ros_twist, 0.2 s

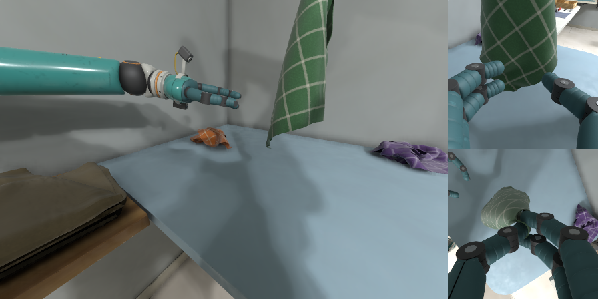R 544 -90 406, 35 -1 -94, 59 -78 23, 0, tips 0 -2 144, 12 5 148, -12 -3 145. L 535 60 149, 0 -98 -20, -100 0 0, 40, tips 0 29 145, 12 -28 146, -12 -28 146. Base. Head 10 22. Camera 193 16 174, 91 16 -38, 17 -98 0

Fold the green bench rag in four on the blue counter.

right_twist: {linear: {x: 0.006, y: 0.005, z: -0.004}, angular: {x: 0.23, y: 0.01, z: -0.67}}
right_gripper: {position: 0.000}
right_thumb: {thumb_x: 0.000, thumb_y: 0.000, thumb_z: 0.000}
right_index: {index_x: 0.000, index_y: 0.000, index_z: 0.000}
right_middle: {middle_x: 0.000, middle_y: 0.000, middle_z: 0.000}
left_twist: {linear: {x: 0.000, y: 0.000, z: 0.000}, angular: {x: 0.00, y: 0.00, z: 0.00}}
left_gripper: {position: 0.040}
left_thumb: {thumb_x: 0.000, thumb_y: 0.000, thumb_z: 0.000}
left_index: {index_x: 0.000, index_y: 0.000, index_z: 0.000}
left_middle: {middle_x: 0.000, middle_y: 0.000, middle_z: 0.000}
cmd_vel: {linear: {x: 0.000, y: 0.000}, angular: {z: 0.00}}
head: {pan: 0.00, tilt: 0.00}
